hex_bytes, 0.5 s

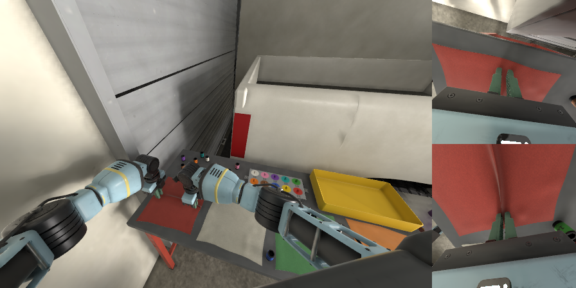R -99 626 369, 0 100 0, 27 0 96, 6. L -282 626 423, 0 100 0, 28 0 96, 12. Base. Head -11 37. Camera 639, 0 60 80, 100 0 0

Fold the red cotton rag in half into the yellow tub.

8067FD7F97F380480CFDB7FF7FC7AE7FC802803DAC800800800800800
